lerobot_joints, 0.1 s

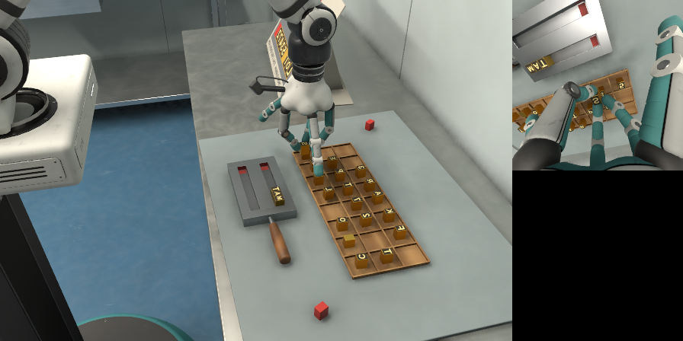R joints -9 36 107 0 39 -9, 562 76 89, -4 -1 -100, 95 30 -4, 16, tips 0 -15 147, 109 -36 132, 9 12 146, -11 15 147, -109 -35 133. Torso joints 760. Base. Camera 345 -717 656, 11 78 -61, 98 -17 -4
{"j1.pos": -8.6, "j2.pos": 36.1, "j3.pos": 106.6, "j4.pos": -0.2, "j5.pos": 39.4, "j6.pos": -8.7, "grip.pos": 10, "thumb_x.pos": 0.0, "thumb_y.pos": -14.9, "thumb_z.pos": 146.9, "index_x.pos": 108.9, "index_y.pos": -35.5, "index_z.pos": 132.4, "middle_x.pos": 8.9, "middle_y.pos": 11.8, "middle_z.pos": 145.9, "ring_x.pos": -10.7, "ring_y.pos": 15.1, "ring_z.pos": 146.9, "little_x.pos": -108.6, "little_y.pos": -34.9, "little_z.pos": 133.1, "t1.pos": 760.1, "forward.pos": 0.0, "left.pos": 0.0, "turn_left.pos": 0.0}

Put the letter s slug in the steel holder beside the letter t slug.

{"j1.pos": -5.3, "j2.pos": 31.2, "j3.pos": 116.0, "j4.pos": -1.0, "j5.pos": 35.3, "j6.pos": -12.3, "grip.pos": 9, "thumb_x.pos": 0.0, "thumb_y.pos": -13.5, "thumb_z.pos": 146.8, "index_x.pos": 108.2, "index_y.pos": -35.4, "index_z.pos": 133.1, "middle_x.pos": 8.7, "middle_y.pos": 12.2, "middle_z.pos": 146.2, "ring_x.pos": -9.9, "ring_y.pos": 13.3, "ring_z.pos": 146.3, "little_x.pos": -108.5, "little_y.pos": -34.8, "little_z.pos": 133.2, "t1.pos": 760.1, "forward.pos": -0.1, "left.pos": 0.1, "turn_left.pos": 0.0}
